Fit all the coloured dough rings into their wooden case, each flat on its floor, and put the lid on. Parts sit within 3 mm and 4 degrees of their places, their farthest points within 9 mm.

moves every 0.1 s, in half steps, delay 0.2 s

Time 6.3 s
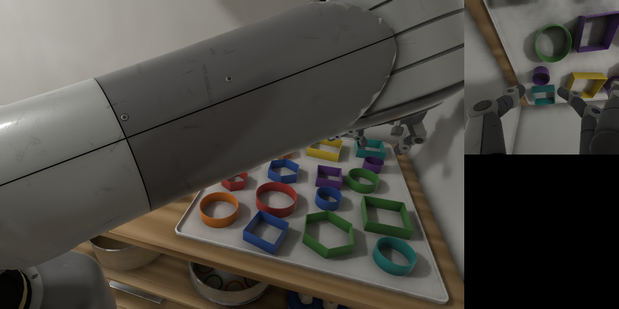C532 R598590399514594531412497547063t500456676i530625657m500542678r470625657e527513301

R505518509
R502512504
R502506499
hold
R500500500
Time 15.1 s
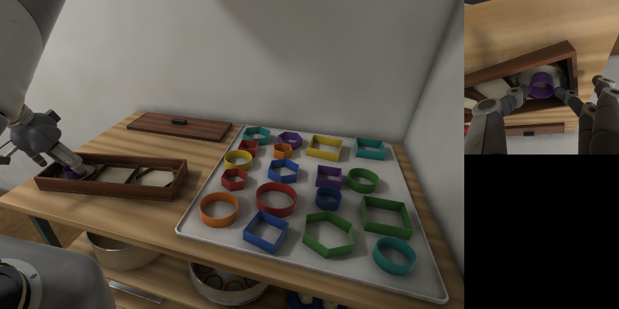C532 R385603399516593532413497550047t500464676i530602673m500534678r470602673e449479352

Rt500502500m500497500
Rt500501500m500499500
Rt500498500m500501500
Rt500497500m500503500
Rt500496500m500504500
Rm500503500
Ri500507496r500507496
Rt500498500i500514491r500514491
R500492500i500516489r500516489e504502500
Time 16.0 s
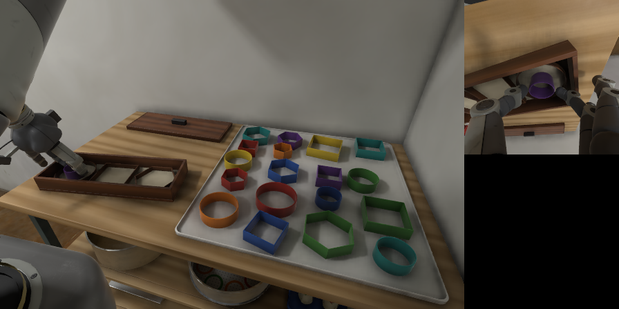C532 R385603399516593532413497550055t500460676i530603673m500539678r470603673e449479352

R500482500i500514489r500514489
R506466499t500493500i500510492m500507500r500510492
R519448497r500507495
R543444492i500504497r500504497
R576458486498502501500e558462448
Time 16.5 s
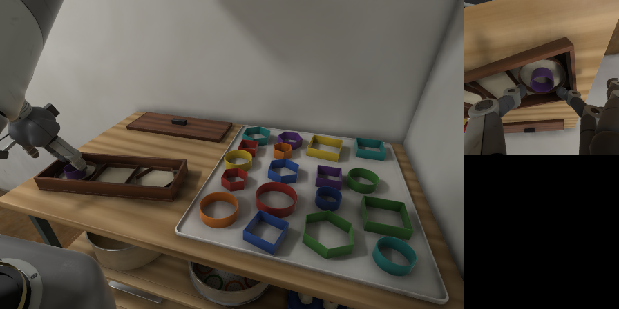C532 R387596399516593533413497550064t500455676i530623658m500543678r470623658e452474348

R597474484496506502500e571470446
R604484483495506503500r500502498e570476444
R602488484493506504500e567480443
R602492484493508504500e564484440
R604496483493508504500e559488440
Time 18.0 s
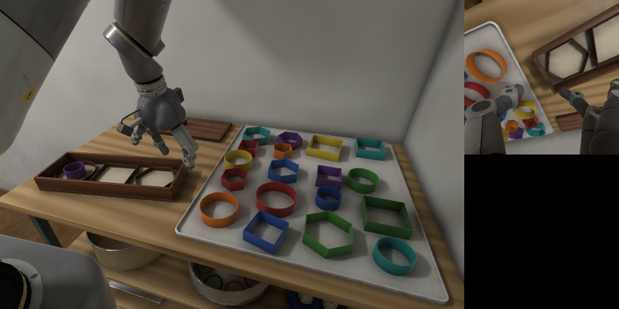C532 R466587385510598516423497564069t500453676i530624657m500545678r470623659e496465301

R604502483493508504500e529516460
R602502484496508505500e528518463
R603502481496508505500e527520466
R604502483495508503500e526522471
R602504484495508503500e525522478
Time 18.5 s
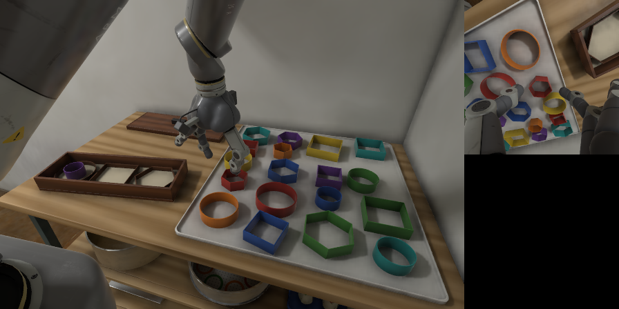C532 R498588379506599511428497570069t500453676i530624657m500545678r470623659e506471287

R604504483495508503500e524524481
R604504483496508505500
R603506481496508505500
R602506484496506505500
R602510484495506503500e525534501
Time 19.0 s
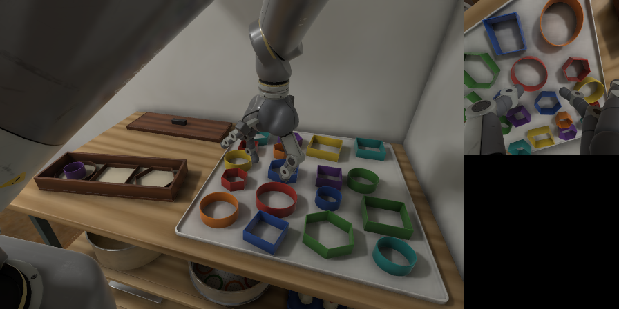C532 R523589375502600506433497574069t500453676i530624657m500545678r470623659e512477282

R602512484495506503500e526538502
R596518482496504502500e523536506
R585524486498502501500e522536507
R562528489
R533528494
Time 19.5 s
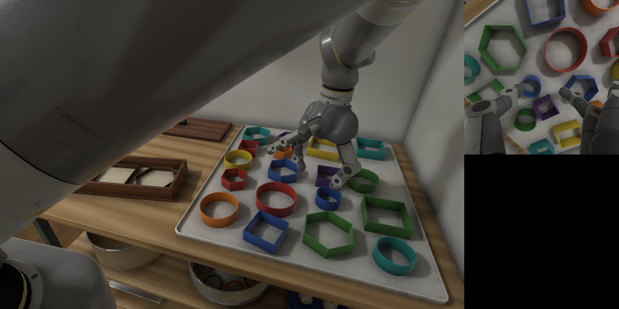C532 R551593370498600502437497577070t500453676i530624657m500545678r470623659e519486282

R511520499
hold
hold
hold
hold
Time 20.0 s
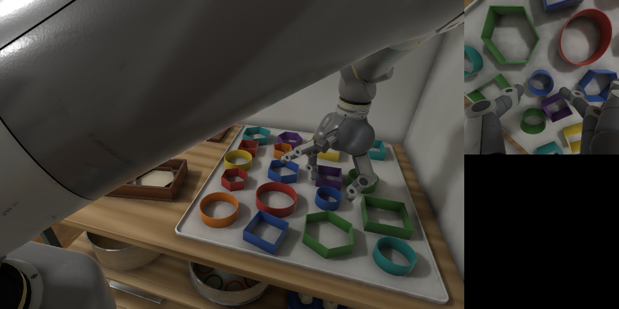C532 R557598369498600502437497578070t500453676i530624657m500545678r470623659e522492284

R500506500t500501500m500499500r500502498
R500514500t500504500i500498502m500494500r500500499
R500524500t500501500i500500499m500499500r500502498
R498528501r500504496
R498524501r500503497
R500516500i500505496m500501500r500505496
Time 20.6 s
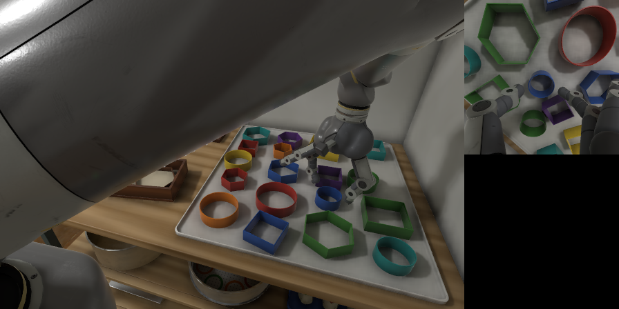C532 R557602369498600502437497578065t500454676i530623658m500543678r470620661e523494284

R500508500i500505496r500503497
Rr500503497
Rr500504496
Rt500504500m500496500r500504496
Rt500505500m500495500
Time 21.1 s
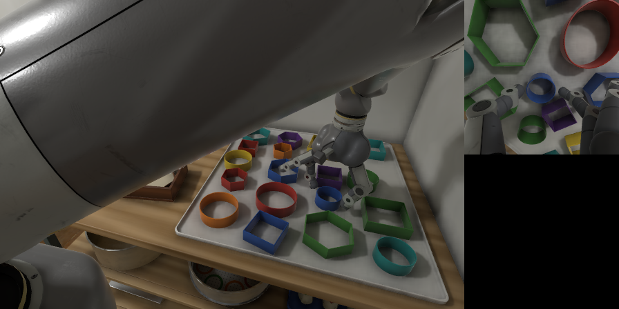C532 R557605369498600502437497578067t500454676i530624658m500544678r470621660e523495285

Rm500495500
Rt500505500m500495500r500504496
Rt500505500m500495500
Rt500501500m500499500
Rt500503499i500499501m500495499r500504497
Rt500504499i500495505m500493498r500500499
R500498500i500493506r500497503
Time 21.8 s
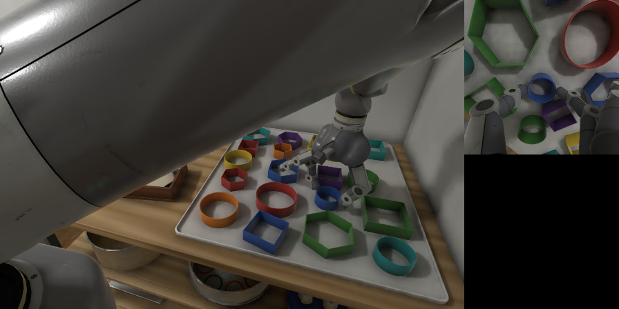C532 R557605369498600502437497578056t500459676i530625657m500539678r470620661e523495285

R500488500t500505499i500492507m500493499r500493505
R499474498i500492506r500492506
R493454499500502500500i500493505r500492506e490480489
R481442503m500493499r500492505
R451444509i500494504r500493505
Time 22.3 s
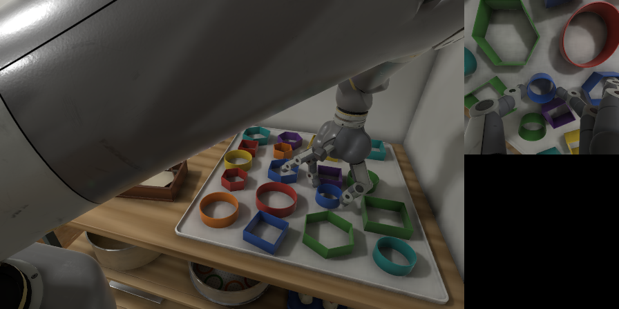C532 R557602369498600502437497578055t500460676i530617664m500538678r470615665e522493284

R420458514i500494504
R404472518r500495503e478464500
R399482518i500496502r500498501e479470504
R397488519e480472508
R396490520i500498501r500499500e480474513
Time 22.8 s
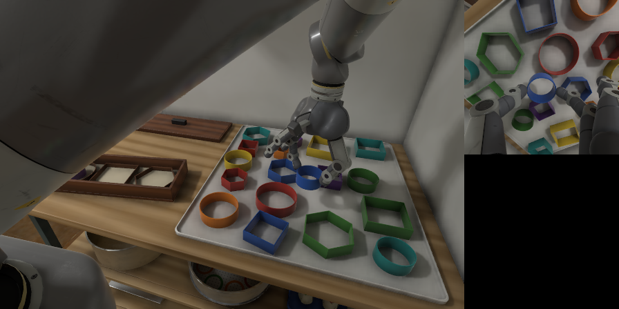C532 R541589372499600502438498578055t500460676i530608670m500538678r470606671e516483283

R396492520i500497501e480476515
R396494517e481480519
R397496519e481482523
R397496519500502500500e481484528
R397496519
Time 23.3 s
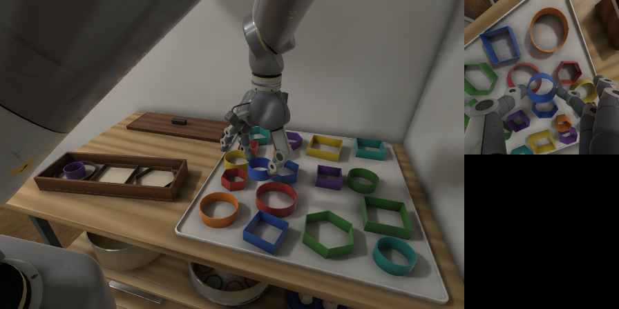C532 R513587377499600502438498578055t500460676i530603672m500538678r470603672e510475286

R397496519
R397498519
R395498518e482494539
R396498517e483498542
R397498519501502502500
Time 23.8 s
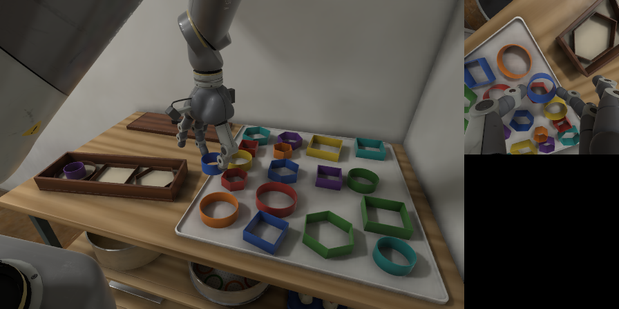C532 R481586383500600502439498579055t500460676i530602672m500538678r470603672e503470298

R397500519
R396500517
R397500519e474504554
R397500519e473508557
R397500519e467506558
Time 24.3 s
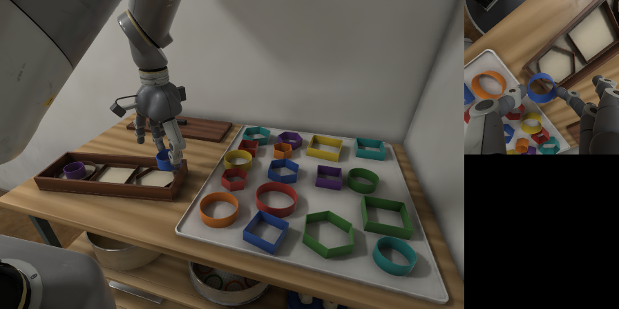C532 R455586387499600502439498580055t500460676i530602672m500538678r470603672e496469309

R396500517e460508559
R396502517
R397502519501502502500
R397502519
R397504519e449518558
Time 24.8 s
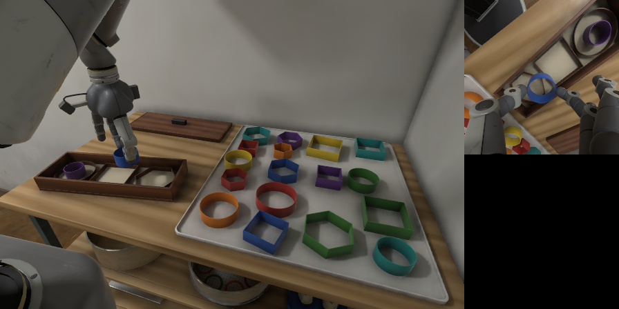C532 R427586392499600502439498580055t500460676i530602672m500538678r470603672e485471326

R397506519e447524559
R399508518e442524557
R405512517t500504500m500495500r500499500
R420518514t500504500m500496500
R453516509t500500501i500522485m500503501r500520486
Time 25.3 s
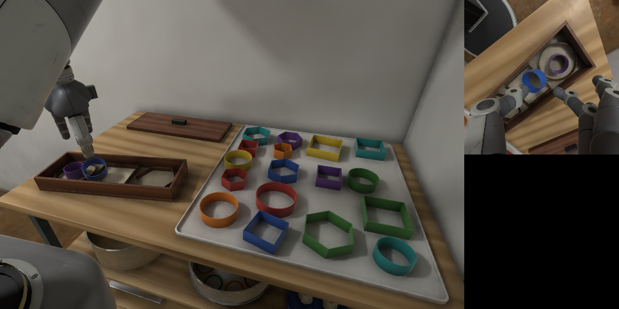C532 R398588398499600502440498580045t500463675i530602672m500532677r470603672e470475342

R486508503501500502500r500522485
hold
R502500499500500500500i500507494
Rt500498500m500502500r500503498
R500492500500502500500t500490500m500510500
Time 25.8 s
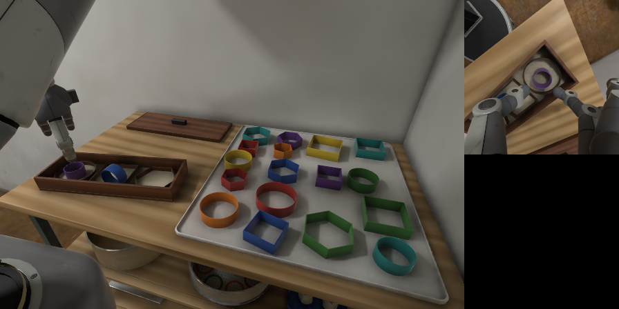C532 R387591400499600502440498580045t500465676i530622659m500533678r470622659e462479349

R502482499502506499500t500488500m500512500
R504476498502514499500m500510500
R504478498503524496500
R506480499504530494500
R507484496504534494500
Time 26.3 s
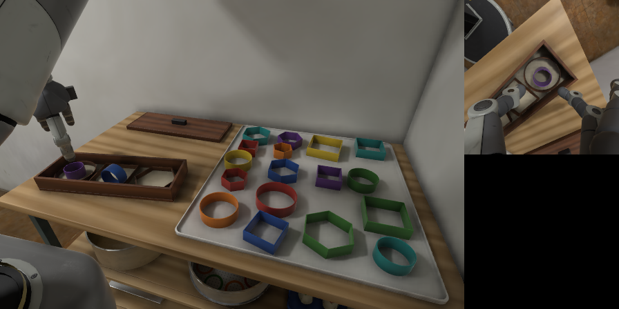C532 R387587399500600503447497585067t500454676i530624657m500544678r470625657e460475346

R511486495502536495500
R513488495502536495500e491486491
R513490495504534494500e491488491
R513492495503534492500
R515492494501536493500
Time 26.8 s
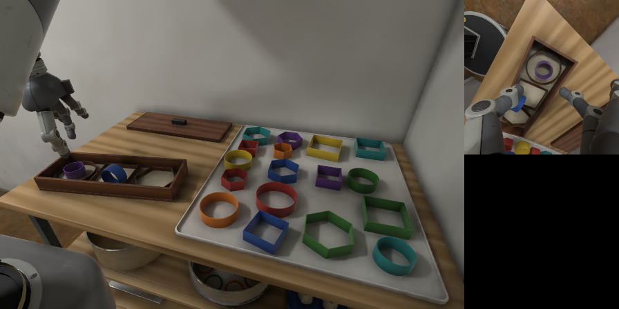C532 R390583399506600504474497597069t500453676i530624657m500545678r470625657e457471343

R516494496501536493500
R516494496499536494500
R515496494499536494500
R516496496501534493500
R518496495499534494500e494500501
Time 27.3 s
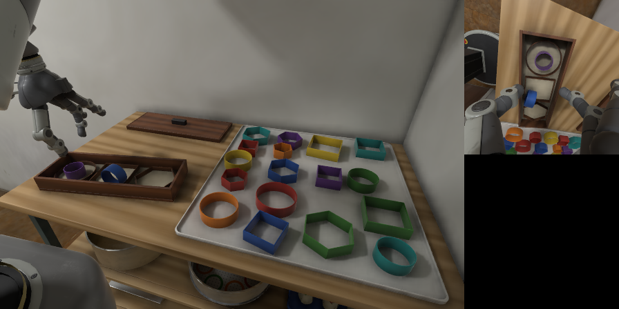C532 R394581397514599502509497600069t500453676i530624657m500545678r470625657e453468341

R515496494499534494500e496504505
R518498495498536492500
R516498496496536493500
R516498496497536495500
R518498495497536495500
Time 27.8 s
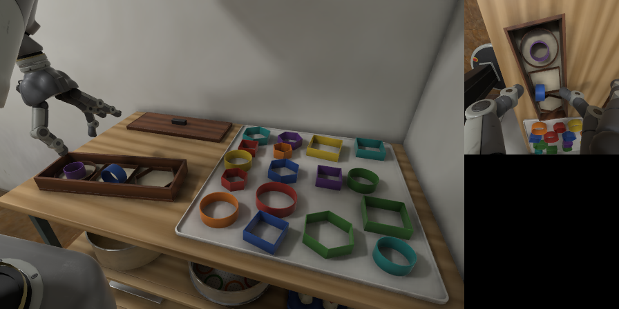C532 R399580396520598496541496591069t500453676i530624657m500545678r470625657e451467341

R518498495496534493500
R516498496495534494500
R517500498495536494500
R519500497495536496500e506508508
R518500495495534496500e511508508
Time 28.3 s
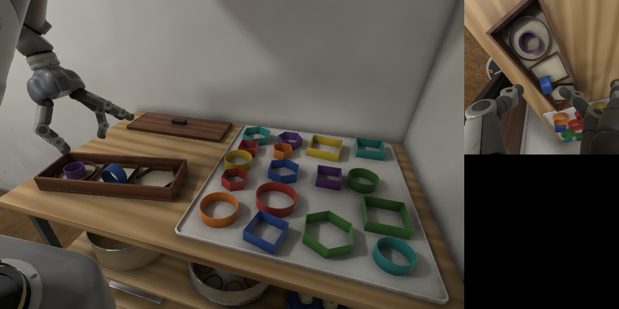C532 R403580395522596485569495572069t500453676i530624657m500545678r470625657e450468342

R519498497495534496500e507508505
R519500497494536496500e507508505
R520502494494536496500e510508506
R519502497494536496500
R518502495494536496500
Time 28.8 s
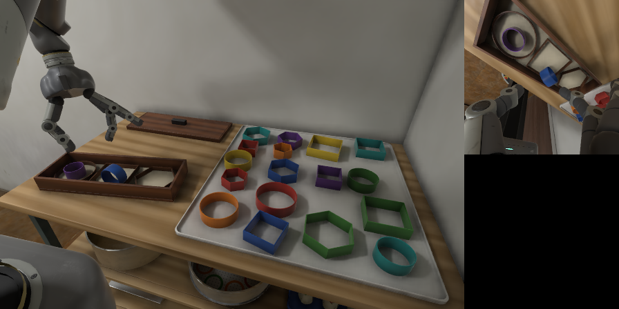C532 R408580393519595473590495544069t500453676i530624657m500545678r470625657e452470344

R518502495495534498500
R518502495493534499500
R521502496493536499500
R521506496493536499500
R518508495493534499500e526512502
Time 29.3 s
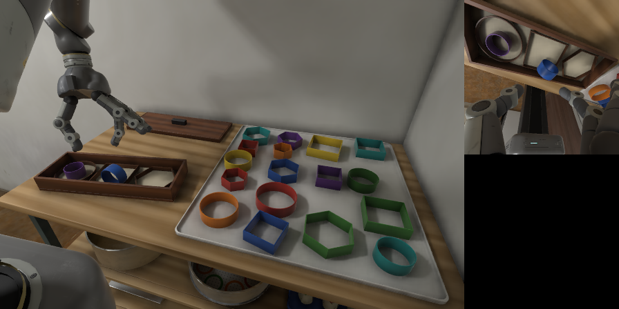C532 R413580392510592463599494512069t500453676i530624657m500545678r470625657e455472345

R516512496493534499500
R514516497494530501500
R513520498496522502500
R507522496498512501500
R502518499500506500500
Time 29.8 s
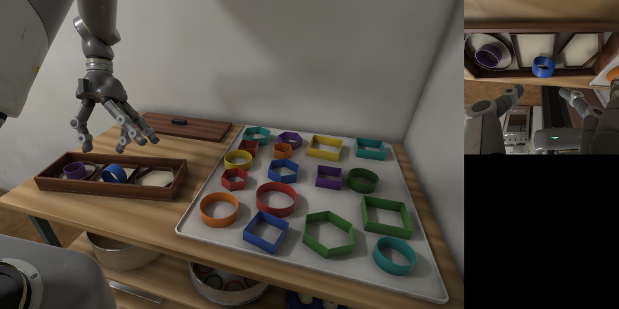C532 R418583391496589455597493477069t500453676i530624657m500545678r470625657e462475345

hold
hold
Rt500498500m500502500
R502502499
R502508499498500501500
R502512499
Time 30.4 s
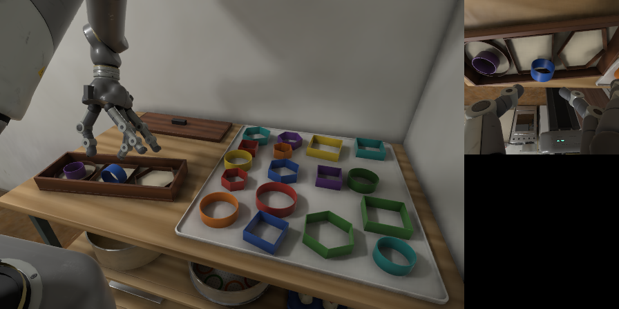C532 R418586391493589455596494473070t500453676i530624657m500545678r470625657e462476346

R501512502
R500510500498500501500
R502510499498502501500
R503512501498502501500
R503512501497502499500
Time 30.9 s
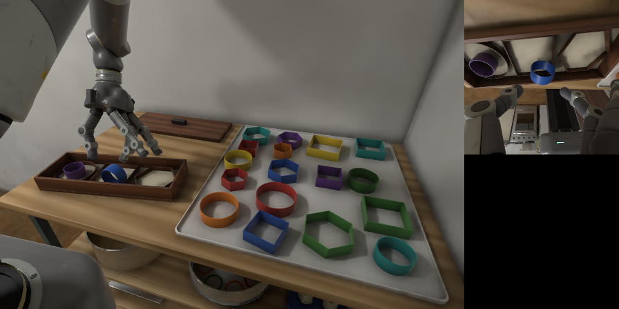C532 R418589390493589454596494473072t500451676i530624657m500547678r470625657e463477347

R502510499497502499500
R500510500496502502500
R503512501
R503512501496502502500
R500510500
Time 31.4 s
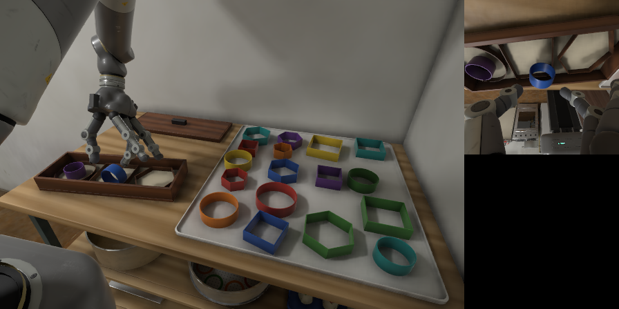C532 R419592390491587452596494471072t500451676i530624657m500547678r470625657e463480349

R500510500498502501500
R502512499498502501500
R502512499
R502510499498500501500
R502510499496502502500e508516507
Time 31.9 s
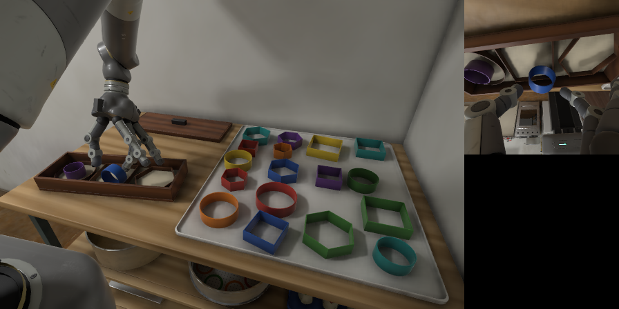C532 R419595390490586450595494470072t500451676i530624657m500547678r470625657e464483351

R503512501e508516507
R503512501e505510506
R500510500
R500510500
R502512499
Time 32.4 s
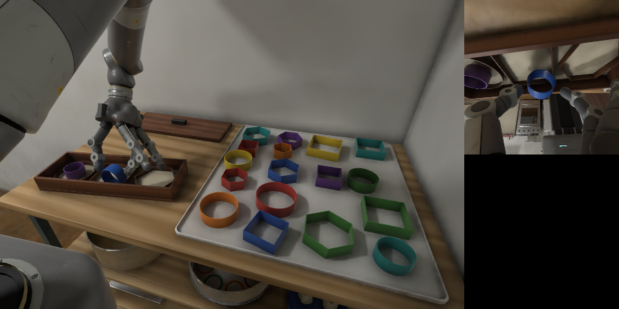C532 R420599391488585448595494469072t500451676i530624657m500547678r470625657e465486352

R502510499
R499510498
R500512500
R502512499
R502508499
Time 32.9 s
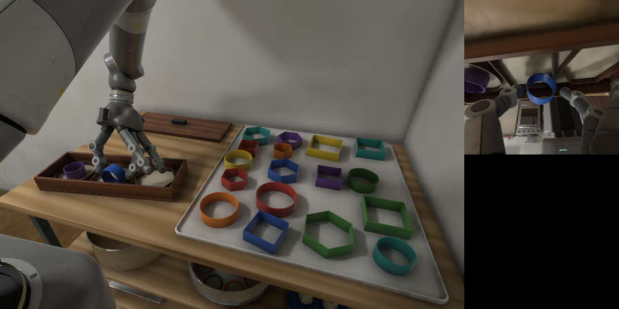C532 R420601390488585448595494469072t500451676i530624657m500547678r470625657e466488353

hold
hold
hold
Rt500508500m500492500
Rt500512500m500488500
Rt500512500m500488500
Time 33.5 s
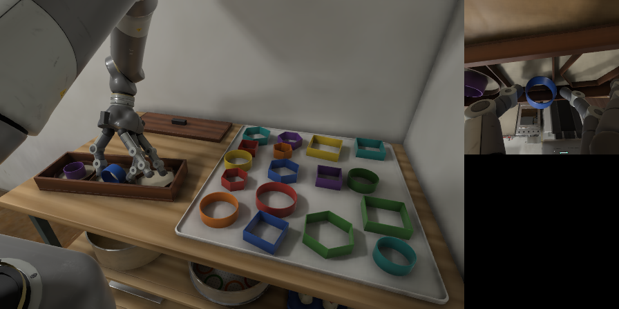C532 R420603390488585448595494469072t500451676i530624657m500547678r470625657e466488354

Rt500503500i500499501m500496500r500499501
Rt500503499i500494505m500496499r500495504
Rt500502499i500493506r500492507
Rt500506499i500492506m500493499r500492506
Ri500492506r500492506
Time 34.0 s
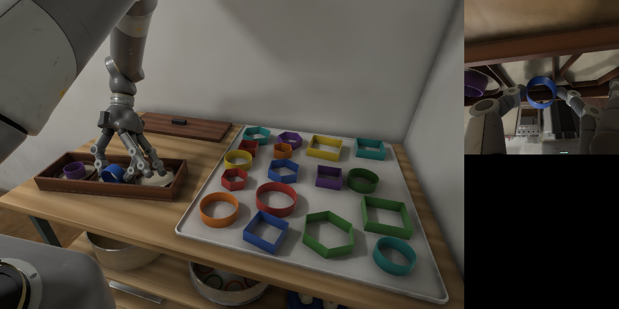C532 R420603390488585448595494469057t500458676i530622659m500538678r470622659e466488354

R500496500i500492506r500493505
R500486500i500492505r500492505
R500476500i500492505r500492505
R500468500i500492505r500493504
R500468500r500494504
